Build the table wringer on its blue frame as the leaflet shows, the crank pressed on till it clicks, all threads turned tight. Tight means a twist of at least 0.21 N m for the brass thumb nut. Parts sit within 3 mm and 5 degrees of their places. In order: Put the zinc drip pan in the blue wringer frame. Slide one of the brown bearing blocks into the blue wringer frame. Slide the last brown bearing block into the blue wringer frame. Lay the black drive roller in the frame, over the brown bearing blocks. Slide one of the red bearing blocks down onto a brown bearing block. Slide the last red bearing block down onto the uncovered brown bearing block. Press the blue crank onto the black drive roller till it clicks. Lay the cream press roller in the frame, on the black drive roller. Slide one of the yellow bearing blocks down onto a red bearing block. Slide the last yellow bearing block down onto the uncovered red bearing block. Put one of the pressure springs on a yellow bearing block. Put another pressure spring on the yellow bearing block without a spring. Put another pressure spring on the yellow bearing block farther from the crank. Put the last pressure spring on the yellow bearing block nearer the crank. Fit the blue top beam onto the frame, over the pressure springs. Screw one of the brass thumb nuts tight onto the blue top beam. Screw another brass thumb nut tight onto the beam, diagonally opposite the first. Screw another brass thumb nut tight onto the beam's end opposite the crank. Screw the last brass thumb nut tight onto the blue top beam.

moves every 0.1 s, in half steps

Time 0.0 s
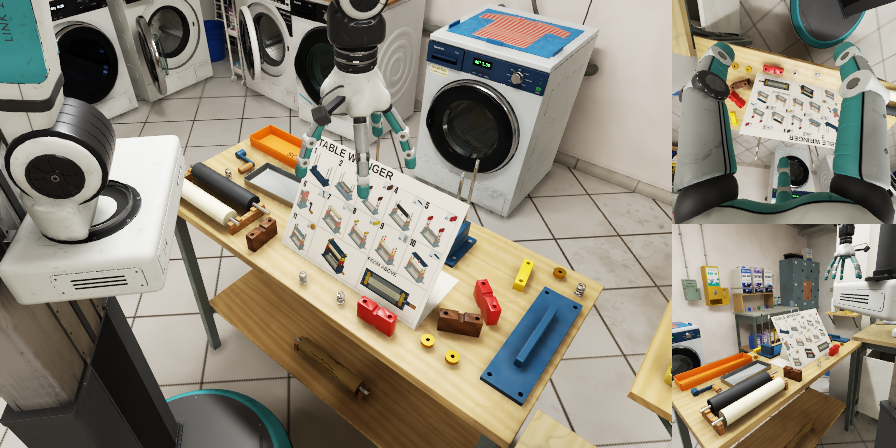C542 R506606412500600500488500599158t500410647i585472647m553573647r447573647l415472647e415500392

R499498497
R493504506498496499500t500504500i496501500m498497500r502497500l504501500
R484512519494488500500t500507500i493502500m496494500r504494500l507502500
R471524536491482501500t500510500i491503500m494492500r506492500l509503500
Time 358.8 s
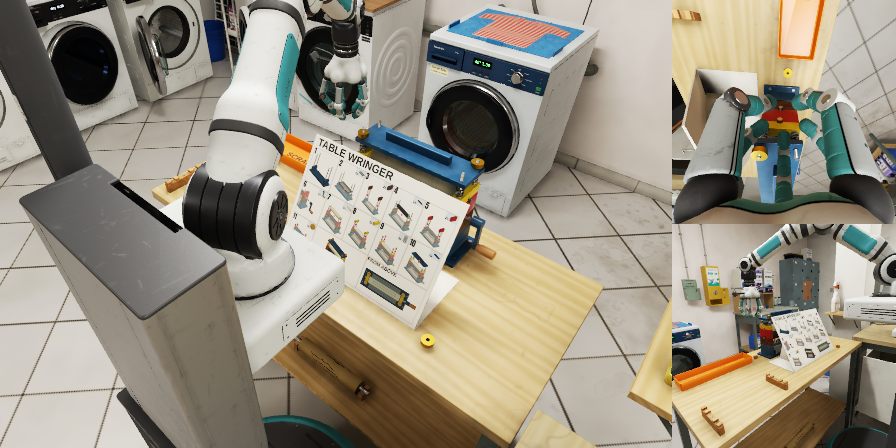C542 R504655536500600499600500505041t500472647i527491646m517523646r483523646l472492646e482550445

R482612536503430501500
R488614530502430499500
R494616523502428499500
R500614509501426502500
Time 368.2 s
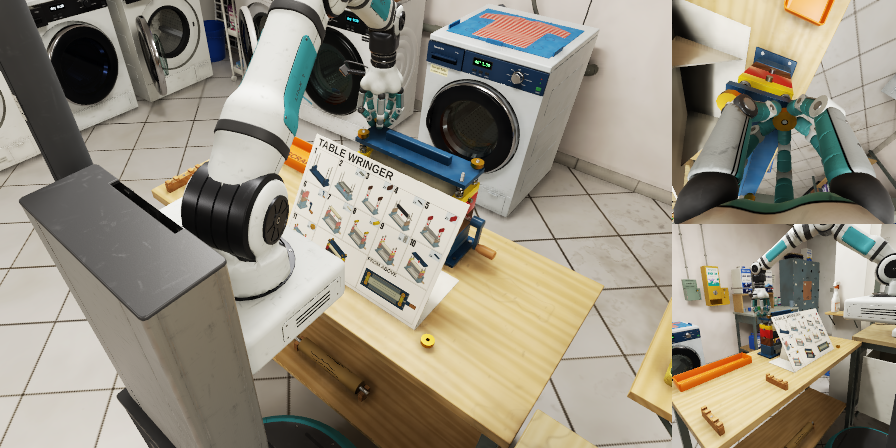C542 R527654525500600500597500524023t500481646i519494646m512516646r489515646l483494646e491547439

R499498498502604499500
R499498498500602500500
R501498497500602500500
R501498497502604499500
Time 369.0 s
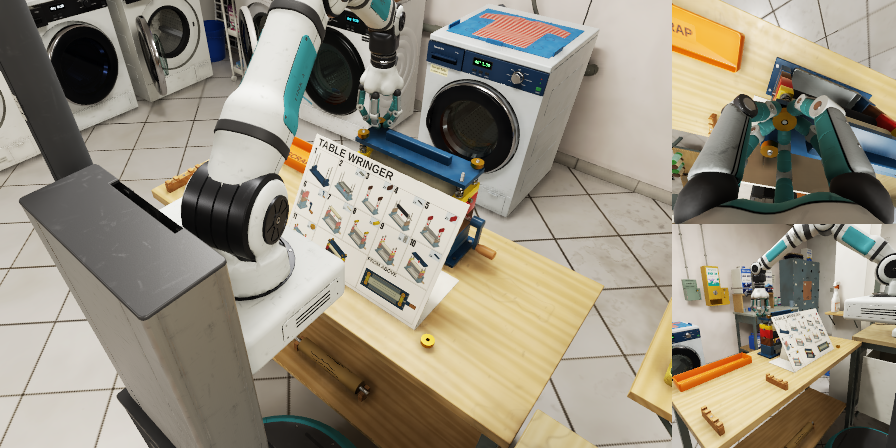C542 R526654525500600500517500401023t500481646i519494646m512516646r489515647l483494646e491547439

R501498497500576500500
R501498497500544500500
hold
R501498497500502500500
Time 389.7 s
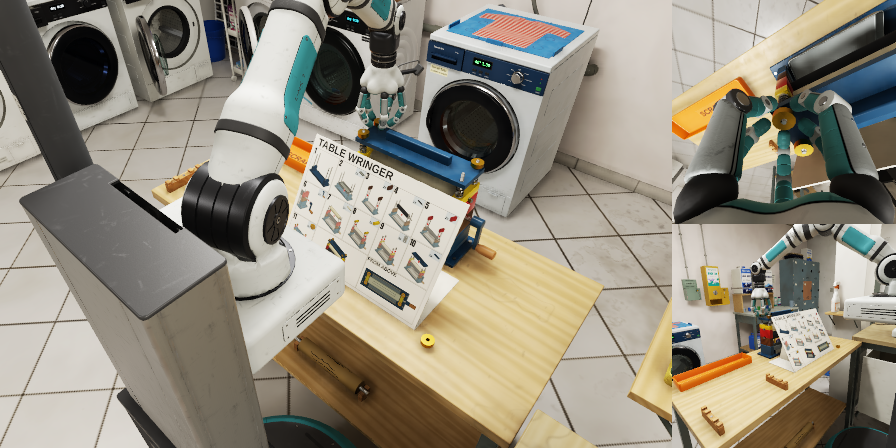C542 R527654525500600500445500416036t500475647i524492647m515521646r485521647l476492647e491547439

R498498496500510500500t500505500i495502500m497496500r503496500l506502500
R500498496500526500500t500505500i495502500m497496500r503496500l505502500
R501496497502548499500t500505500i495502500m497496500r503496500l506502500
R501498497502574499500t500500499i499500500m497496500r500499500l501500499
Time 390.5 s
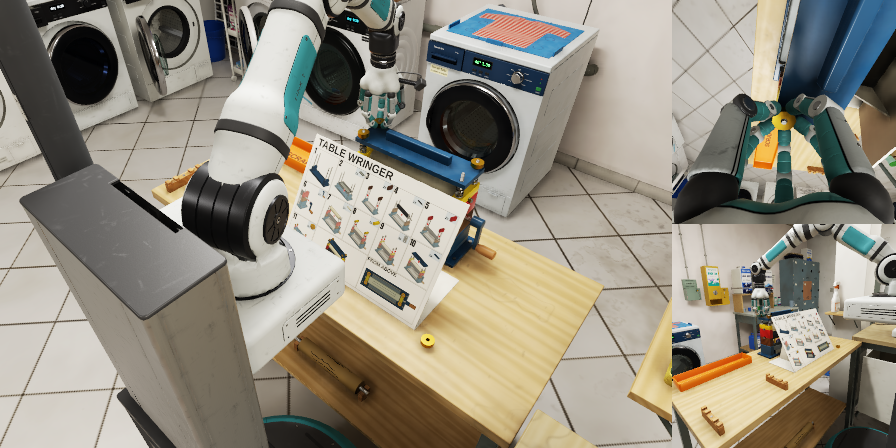C542 R527654525500600500400500496023t500481646i518493646m512515646r489517646l482495647e491547439

R501496497500604500500t500520488m483478482r516476481
R501496497502606499500i474512481l530506480
R501496497502606499500
R499496498501604502500
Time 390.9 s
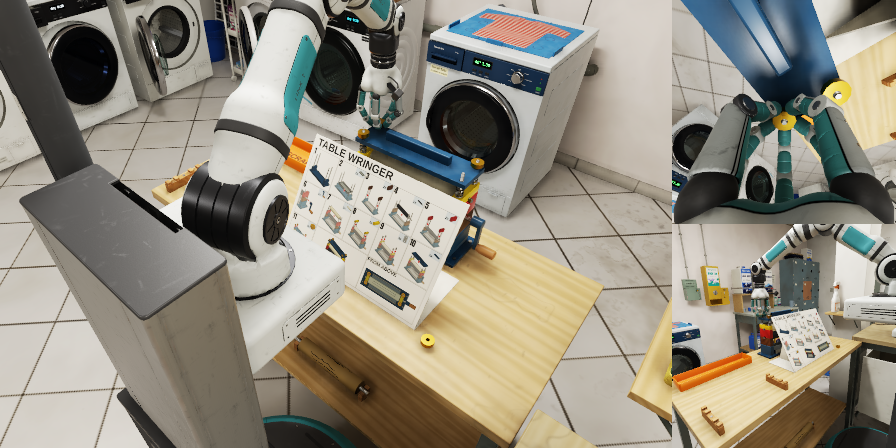C542 R527654525500600500421500561023t500481646i518492646m512515646r489517646l482496646e491547439

R499496498501604502500
R501496497500606500500
R501496497500606500500
R499496498500606500500
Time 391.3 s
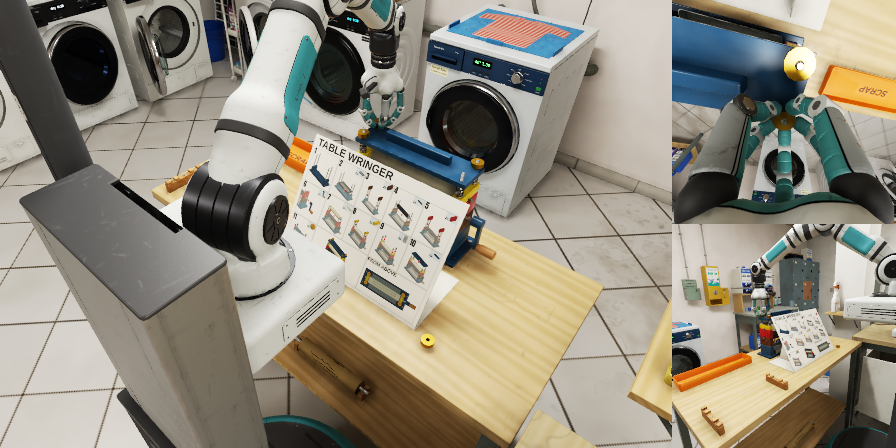C542 R527654525500600500497500600023t500481646i518492646m512515646r489516646l482496646e492547439

R501496497500606500500i474514481r515475482l530505480
R501496497502604499500
R501496497502604499500
R501496497500606500500
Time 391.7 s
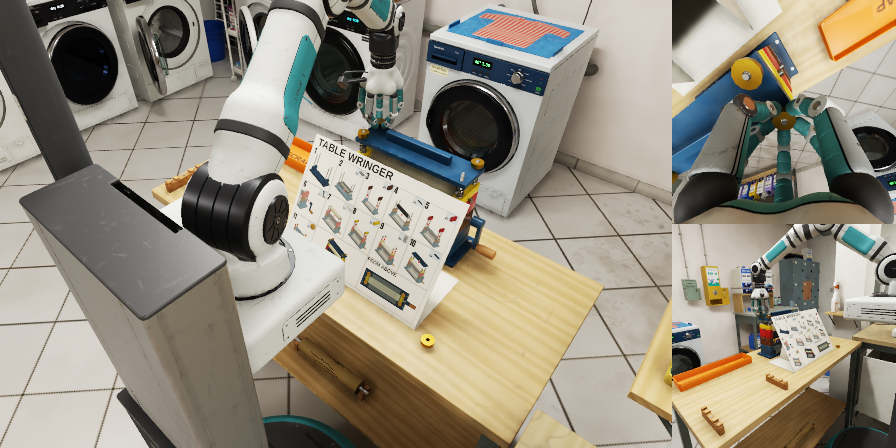C542 R526654525500600500562500579023t500481646i518493646m511515646r488516646l482495646e491547439

R501496497500606500500
R501496497502606499500
R501496497502606499500
R501496497501604502500
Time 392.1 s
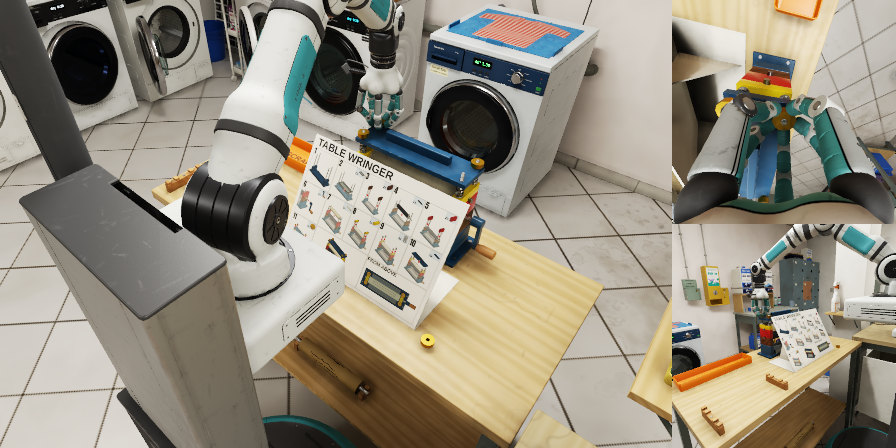C542 R526654525500600500600500501023t500481646i518493646m511515646r488516646l482495646e491547439

R501496497501604502500
R501496497500606500500
R501496497500606500500
R501496497502604499500
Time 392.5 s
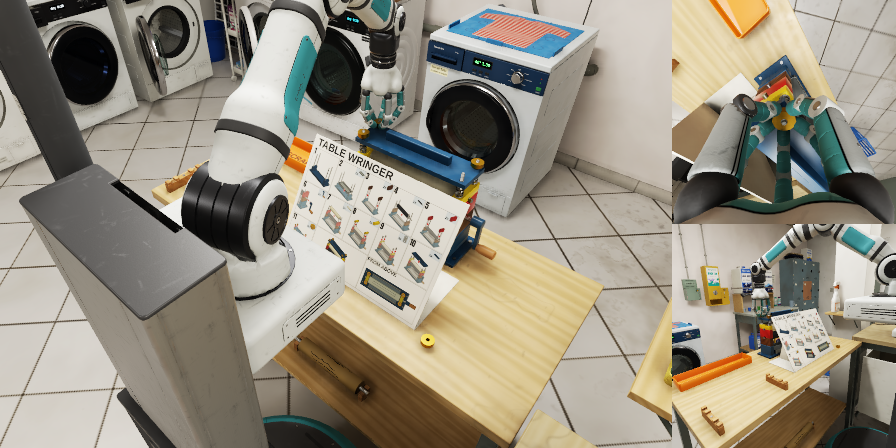C542 R526654525500600500571500429023t500481646i518493646m511516646r488516646l482495647e492547440

R501496497502604499500t500519489r517476481l530505480
R501496497500606500500
R501496497500596500500
R501496497500582500500
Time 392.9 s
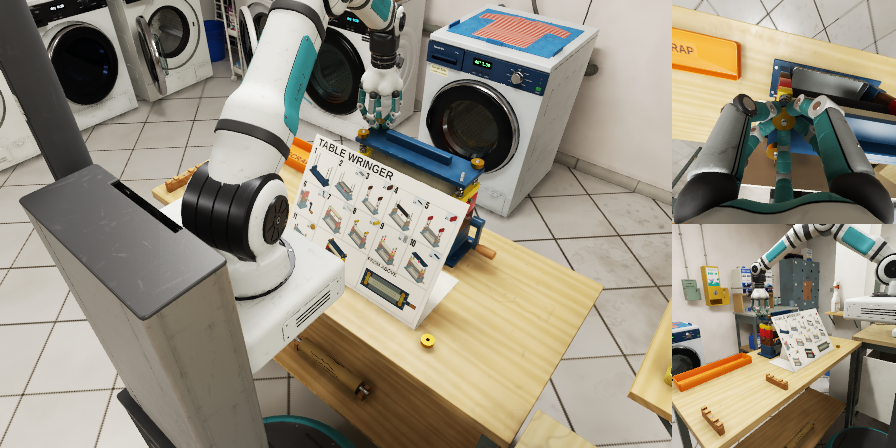C542 R527654525500600500502500400023t500481646i518493646m511516646r488516646l482495647e492547439

R501496497500554500500
R501496497500522500500
hold
hold
Rt500513494i482509489m488485489r512483489l521503488
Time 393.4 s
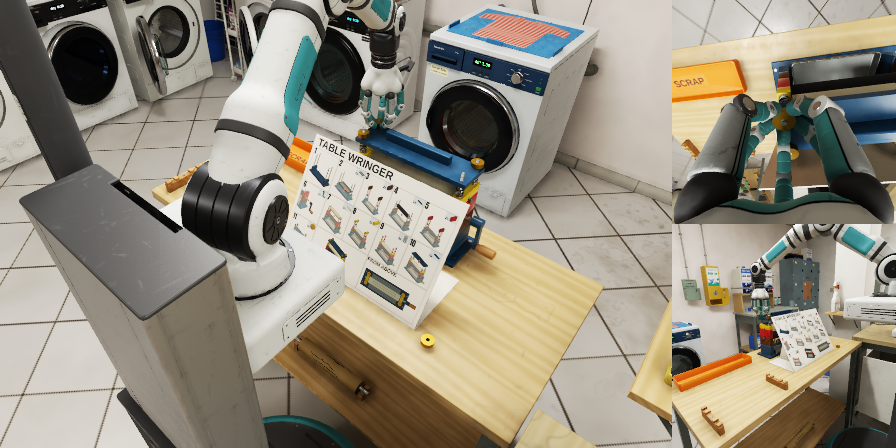C542 R527654525500600500478500402023t500481646i518494646m511516646r488516646l482495647e492547440

R500496496500496500500t500503499i496502498m497496498r503496498l505501498
Rt500499500i501500500m501500500r499500500l499500500
R501496497500490500500m501500500
R499498498500466500500t500500499m500500499r500500499l500500499
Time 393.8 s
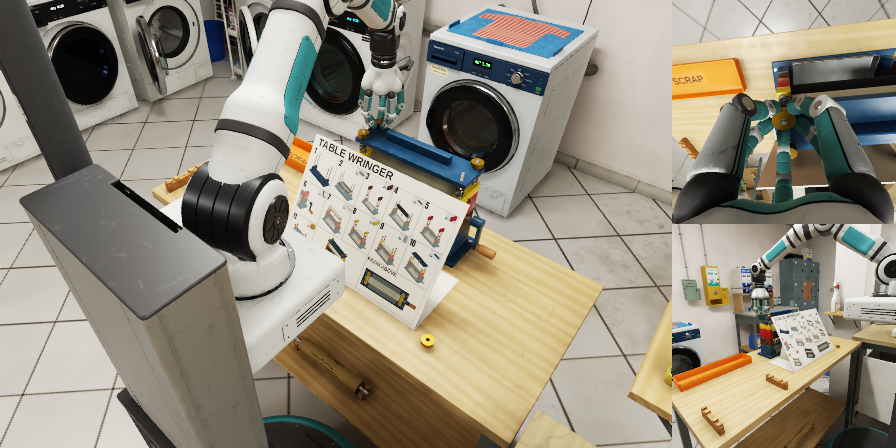C542 R527654525500600500481500402026t500479647i519493647m512517647r487518647l480495647e492547439

R498498496502438499500t500500499i500500499m500500499r500500499l500500499
R500498496502416499500t500497499i503499499m502502499r499503499l498499499
R500498496500404500500t500493500i507497500m505505500r497505500l493497500
R501498497500398500500t500493500i507498500m505505500r498504500l492497499
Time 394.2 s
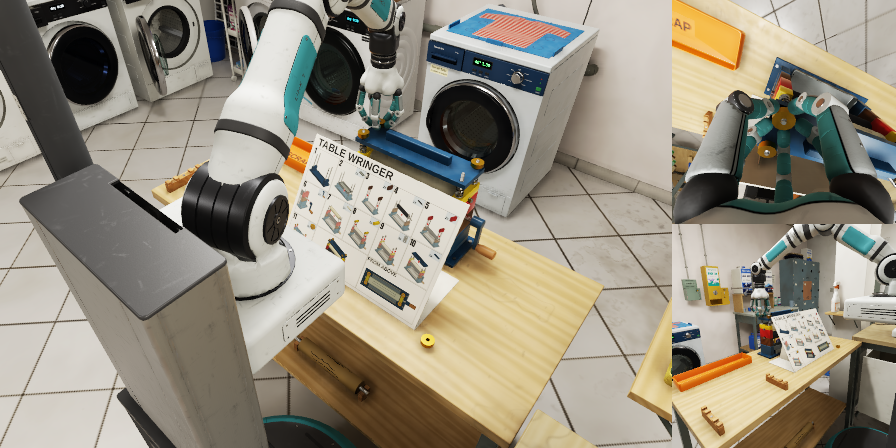C542 R527654525500600500539500408032t500476646i522492646m514520646r485520646l477493646e491547439

R501498497500398500500t500496501i504499501m503503501l495498500
R500498496500398500500l499499500
R500498496500398500500
R499496498500398500500
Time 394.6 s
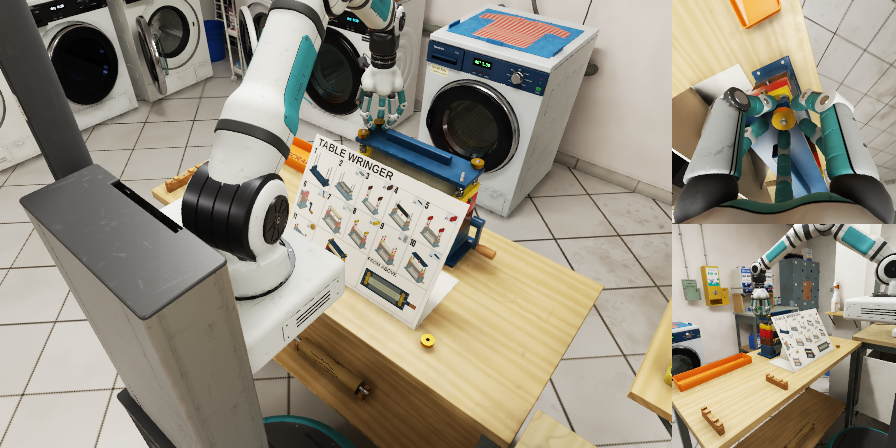C542 R527654525500600500592500462040t500472647i526491647m517523647r484522646l473491646e491547439

R499496498500396500500
R500498496500396500500
R500498496500398500500
R501498497500398500500
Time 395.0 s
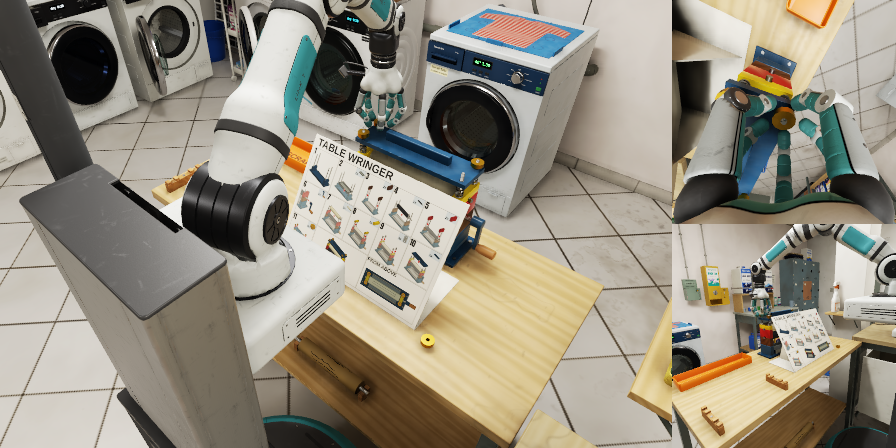C542 R526654525500600500596500529040t500472647i526491647m517523647r484522646l473491646e491547439

R501498497500398500500
R500498496500398500500
R500498496500398500500
R501498497500398500500
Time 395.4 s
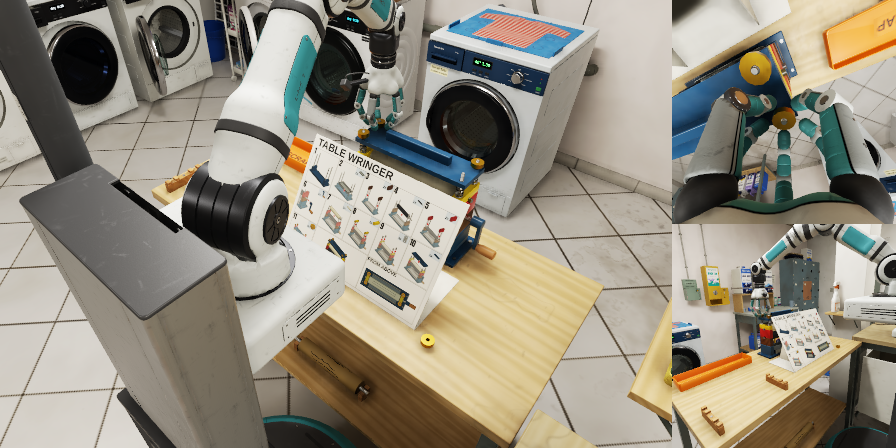C542 R527654525500600500540500592040t500472647i526491647m517523647r484522646l473491646e491547439

R501498497500398500500
R501498497500398500500
R498496496500398500500
R498496496500396500500
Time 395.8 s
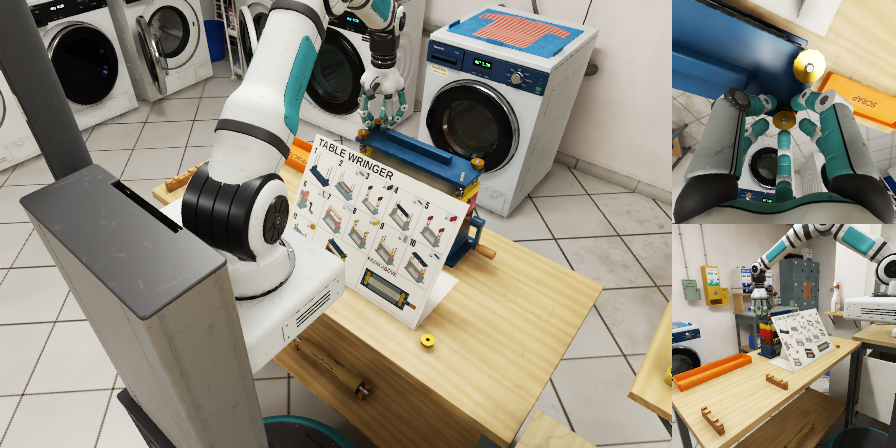C542 R527654525500600500465500594040t500472647i526491647m517523647r484522646l473491646e492547439

R500498496500396500500
R501498497500398500500
R501498497500398500500
R501498497500398500500
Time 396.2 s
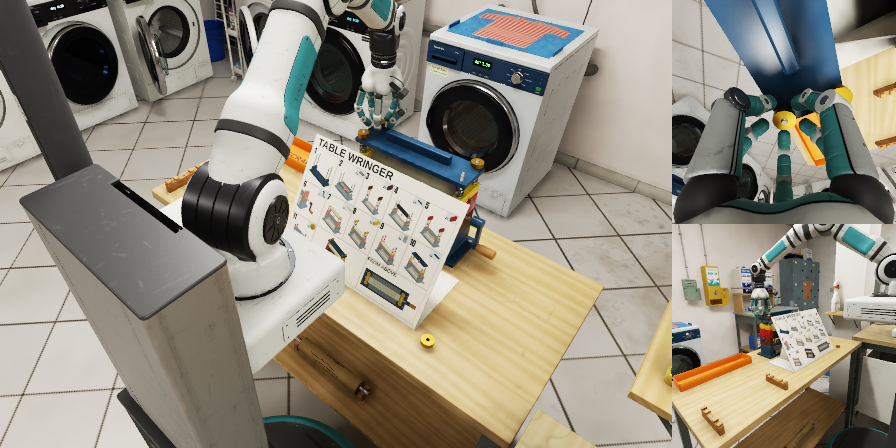C542 R527654525500600500409500542040t500472647i526491647m517523647r484522646l473491646e492547440

R500498496502398499500
R500498496502398499500
R498496496500398500500
R499496498500398500500
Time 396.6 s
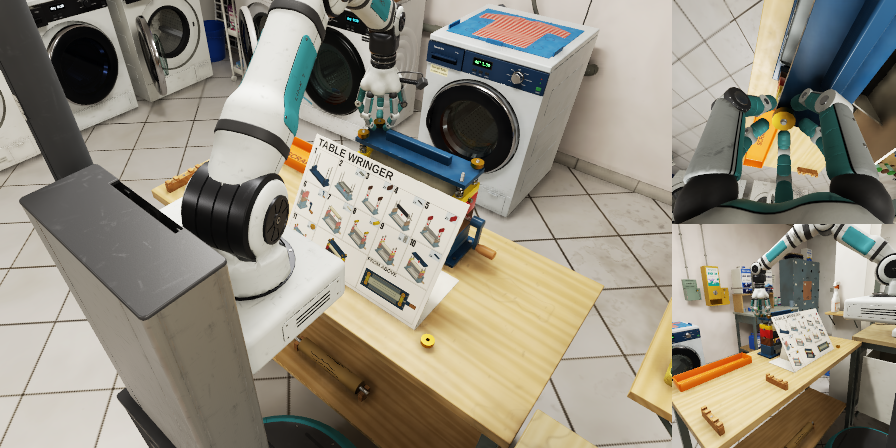C542 R526654525500600500406500467040t500472647i526491647m517523647r484522646l473491646e491547439

R501498497500402500500
R501498497500414500500
R501498497500436500500
R500498496500468500500
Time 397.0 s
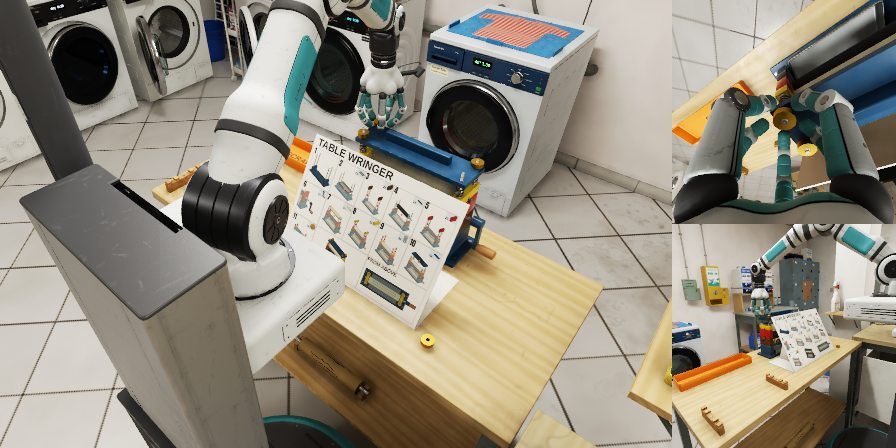C542 R527654525500600500443500418040t500472647i526491647m517523647r484522646l473491646e491547440

hold
hold
R501496497500504500500t500501500i499501500m499499500r500499500l501500500
R501498497500506500500t500505500i495502500m497496500r502497500l504501500
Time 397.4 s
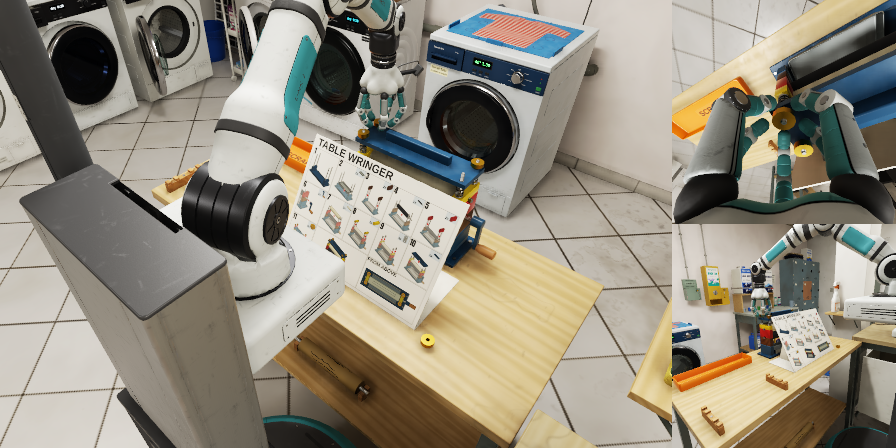C542 R527654525500600500446500416039t500472647i526491647m516523647r484522646l474491646e491547439

hold
R498498496502508499500t500505500i495502500m497496500r503497500l504502500
R498496496502526499500t500505500i495502500m497495500r503497500l504502500
R501496497500548500500t500505500i495502500m497496500r503496500l504502500
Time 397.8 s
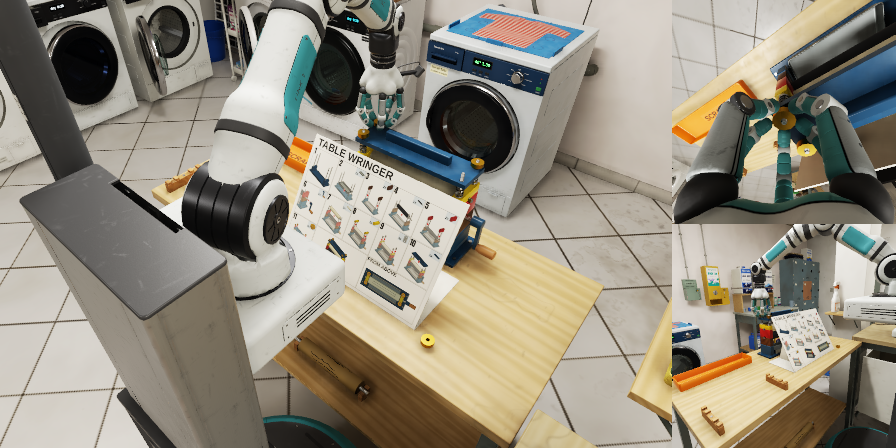C542 R526654525500600500437500422029t500478647i521493647m513518647r487519646l478493647e491547439

R501498497501576502500t500500499i497501500m497495500l505501500
R500498496501596502500t500499499i500500499m499499499r499500500l505501500
R498498496500604500500t500504498i495502497m496496497r502496498l503501498
R499500498500606500500t500513495i483507491m489487491r509486492l514505492
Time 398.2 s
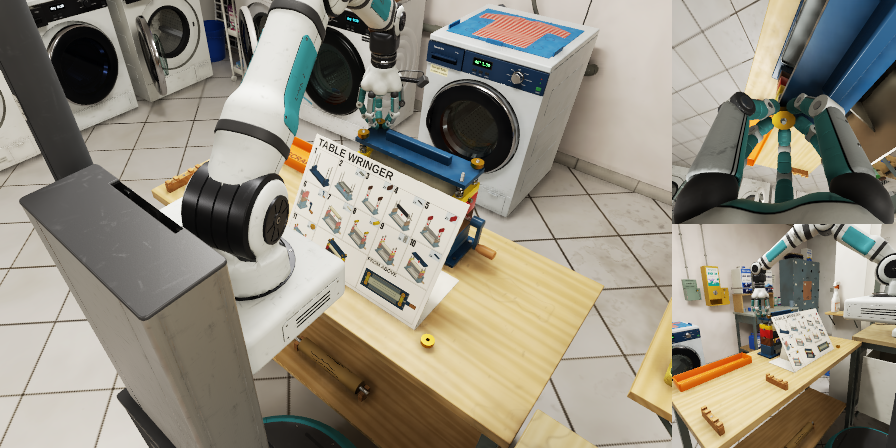C542 R526654525500600500403500477027t500479646i519493647m513516647r488518647l480494647e491547439

R501500497500606500500t500520490i474510483m483478483r515478484l524508483
R501498497500606500500t500521487i470511479m481475479r517475480l528508480
R499498498500608500500t500520488l528507481
R499498498500608500500i472511480m482476480r516475481
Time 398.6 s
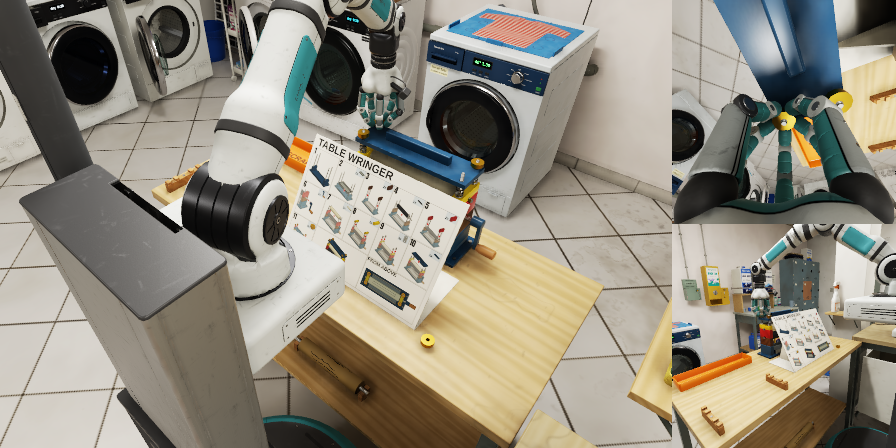C542 R527654525500600500416500554022t500482646i517492646m512515646r489517646l482495646e491547439

R501496497500606500500i472512480
R501496497502606499500
R501496497502606499500
R501496497500606500500
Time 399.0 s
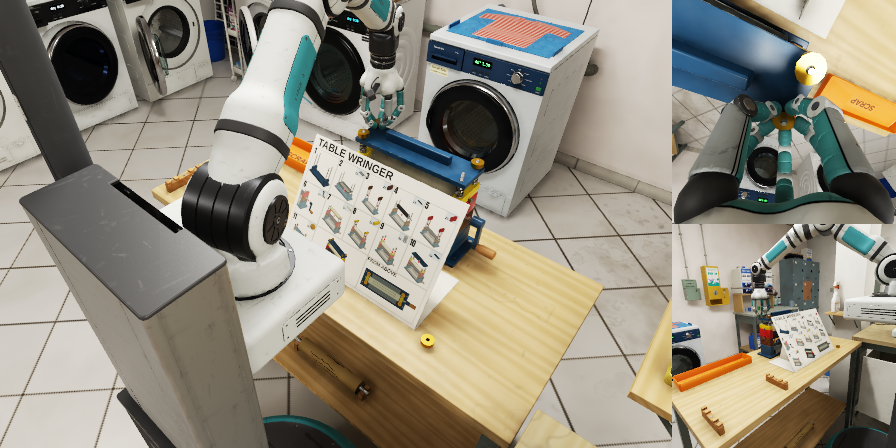C542 R526654525500600500471500596022t500482646i517493646m512515646r489517646l481495646e491547439

R502498499500606500500
R501498497502606499500t500520488i473513480l527506482
R501496497502608499500
R501496497501608502500
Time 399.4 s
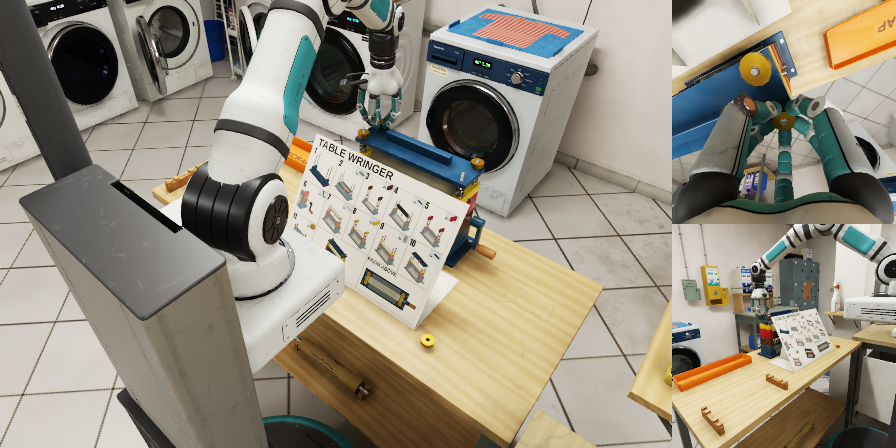C542 R526654525500600500548500588022t500482646i517493646m511515646r489517646l481495646e491547439

R501498497501606502500
R501498497500606500500
R501496497500606500500
R501498497500606500500
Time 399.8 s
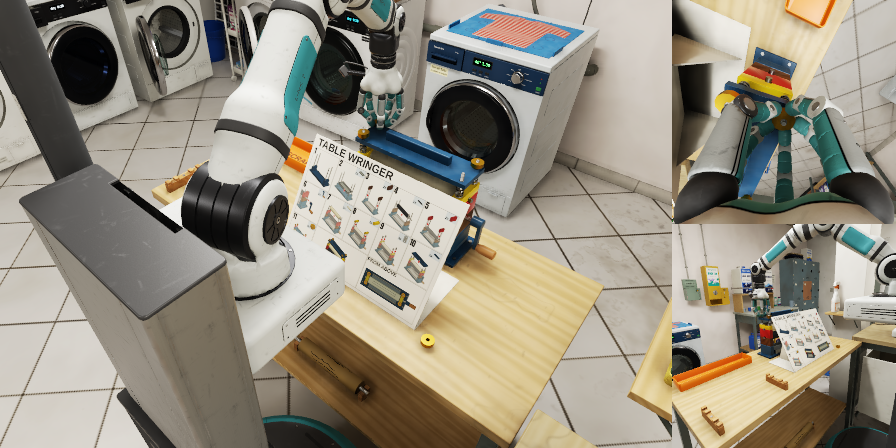C542 R526654525500600500599500516022t500482646i517493646m511515646r489517646l481495646e492547440

R501498497500606500500
R500496496500606500500
R500498496500608500500t500519489i475513482m483478482r513476483l525505485
R500498496500608500500t500515492i481512487m486483487r510481488l519502490
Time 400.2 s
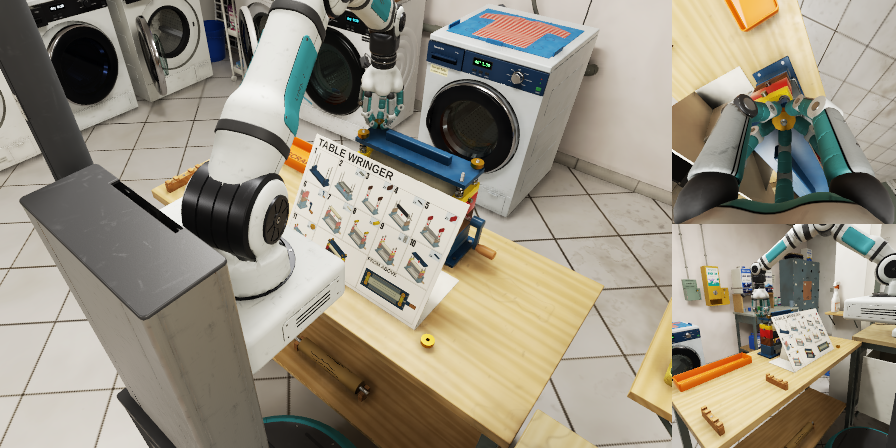C542 R526654525500600500580500440022t500482646i517493646m511515646r489517646l481495646e492547440

R500498496500606500500
R500498496500598500500t500516491i479513486m485482486r511480487l521503488
R501498497500590500500t500518490i476515483m482480484r513478485l524502486
R501498497500576500500t500520488i475517480m479480481r513475482l527501484
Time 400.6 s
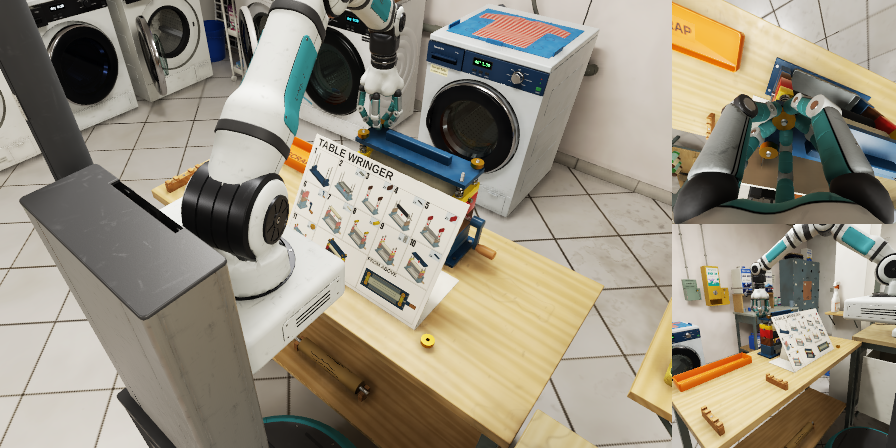C542 R526654525500600500520500402022t500482646i516490646m515513646r491518646l481498646e492547439

R500496496500564500500t500520487i474520479m476480479r511473481l528498483
R500496496500550500500i475522480m474481480r509472482l528494484
R502496495500536500500i476524479m473483480r507471482l528492484
R502496495500522500500i476525479m472483480r506471482l528491484
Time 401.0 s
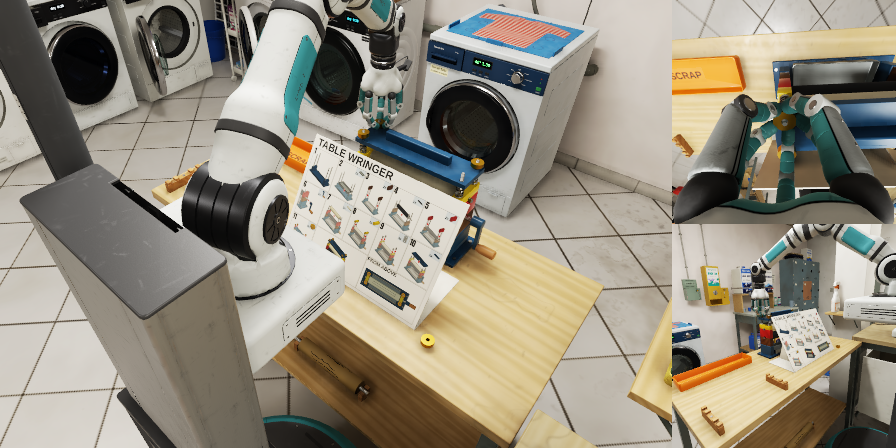C542 R526654525500600500486500401022t500482646i515488646m516511646r494519645l481500645e491547439

Ri477526479m472484480l529490484
Ri477527479m471484480r506470482l529488484
R500496496500504500500
Ri477528478m471485480r505470482l529486483
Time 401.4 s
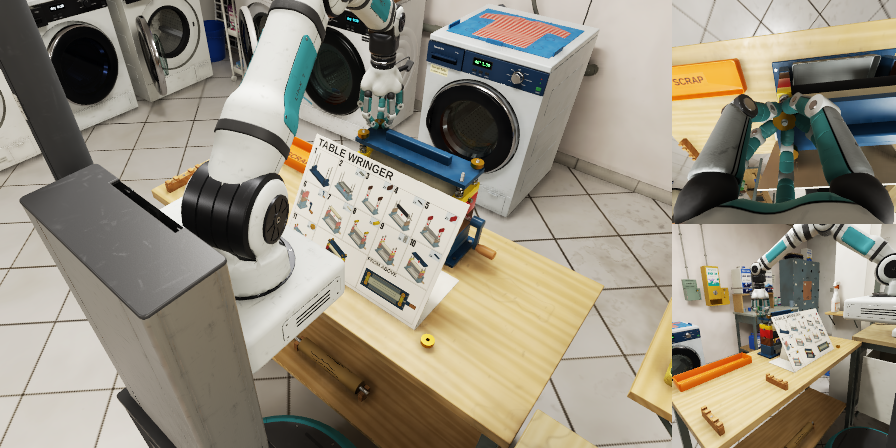C542 R526654525500600500480500402022t500482646i515489646m515512646r493518645l481499645e491547439

Rt500518490i476522480m476482482r505474485l527492485
Rt500508496i489509493m490493494r504489495l511499495
Rt500499500i500499500m501500500r501501500l500501500
Ri501500500
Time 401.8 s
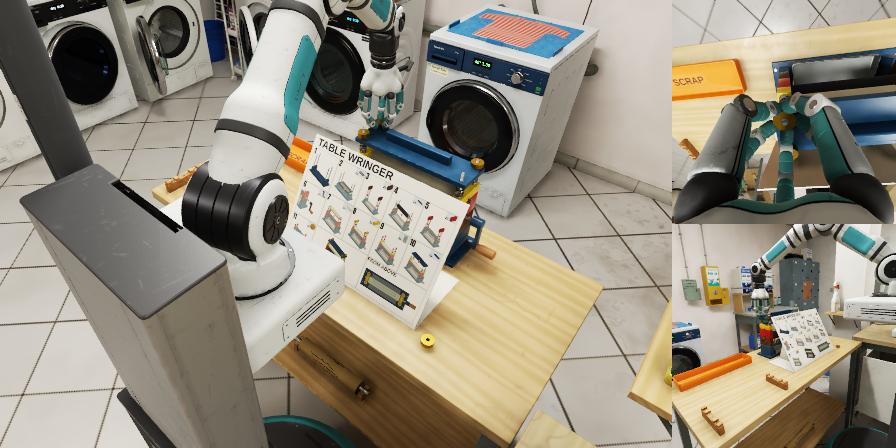C542 R526654525500600500480500402024t500481646i516487646m517512646r492518646l480500646e491547439

Rm500501500r500501500l499499500
Rt500500499i501501499r499500499
Rt500499499i502501499m500503499r499501499l498498499
Rt500494500i508501500m502508500r495504500l495495500
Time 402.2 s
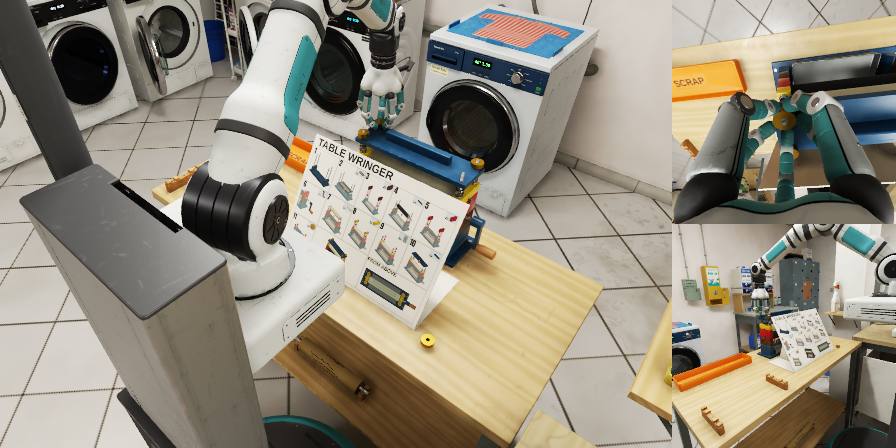C542 R526654525500600500479500402028t500478646i518487646m517514646r491520645l478499646e491547439

R501496497t500490500i512501500m502511500r492506501l491492500
Ri510502501m501509501r493504501l493493501
Rt500496501i505502501l496496501
Ri501502500m499502500r498500500
Rl500499500
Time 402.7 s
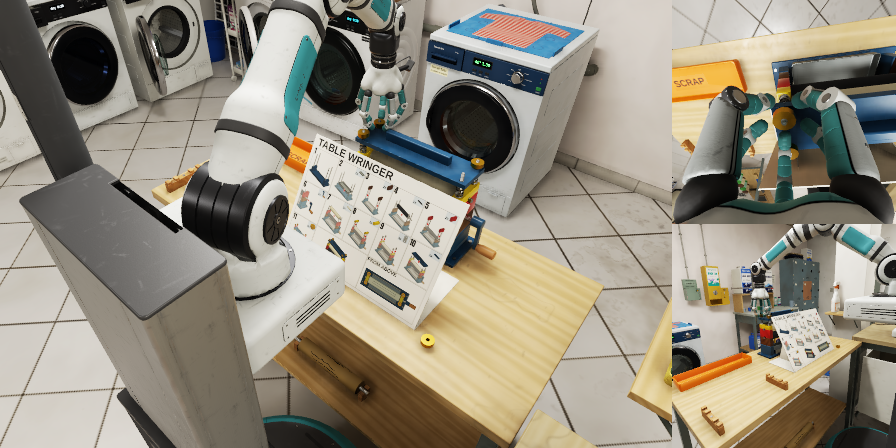C542 R527654525500600500478500402044t500470647i528490646m518524646r483524646l471491646e491547439

Ri500501500r499500500
hold
R500484496
R500466496
R500448487500488500500
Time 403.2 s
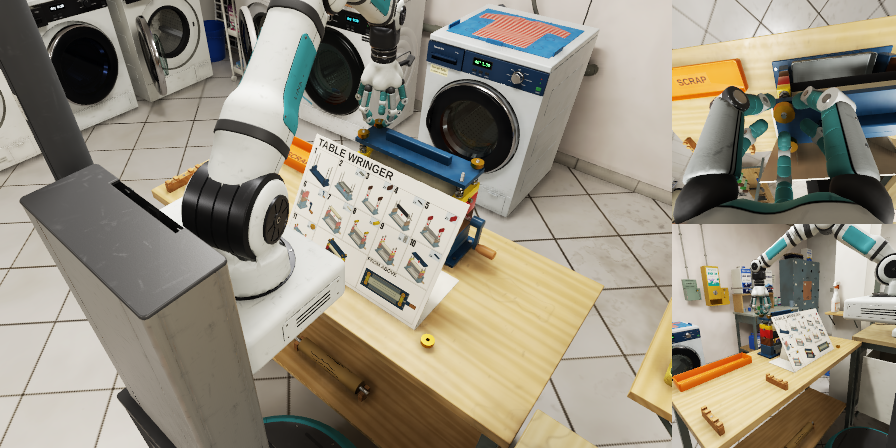C542 R526650525500600500480500402044t500470647i529490647m518524646r483524646l471491646e491546438

R501438475500470500500
R503438456500450500500
R505446439500434500500
R509460420500422500500
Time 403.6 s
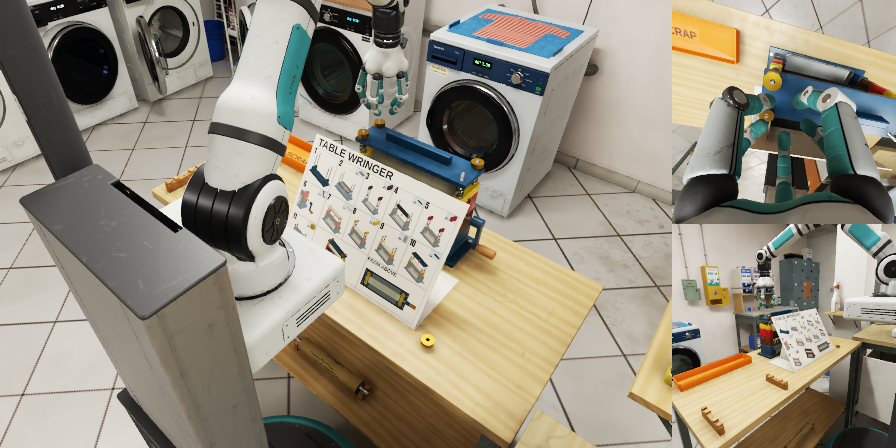C542 R527638515500600500521500402044t500470647i529490647m518524646r483524646l471491646e489537430

R511474405500414500500
R513488395500412500500
R515496392500410500500
R517504391498410501500
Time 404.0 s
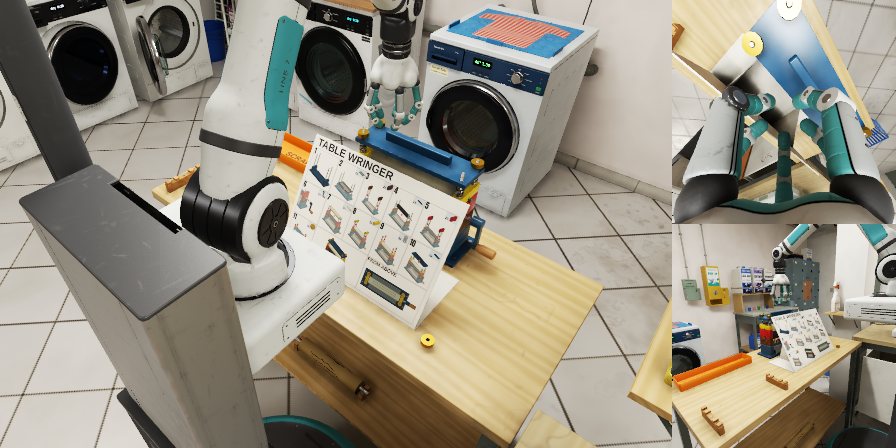C542 R530636492500600501577501436044t500470647i529490647m518524646r483524646l471491646e486526414

R518510388497412499500
R517512386497412499500
R516512389500414500500
R517514391500416500500
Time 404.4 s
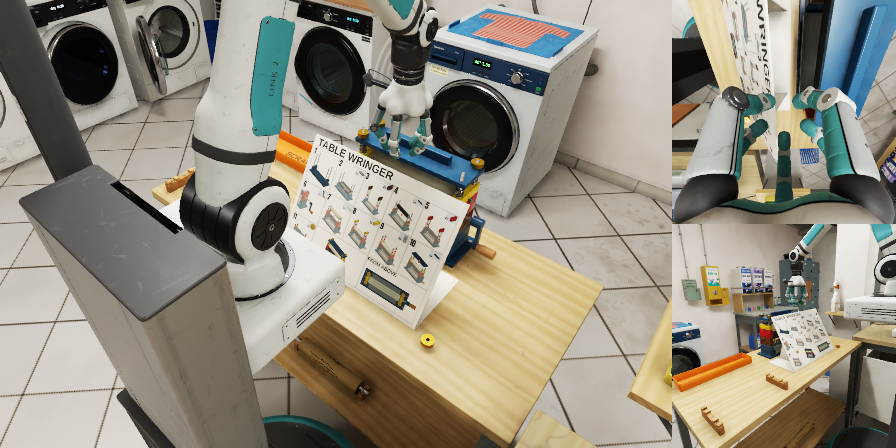C542 R534639468500600501600500496044t500470647i529490647m518524646r483524646l471491646e484520401

R517514391497416499500
R516514394497418499500
R516516398500418500500
R515518401500418500500
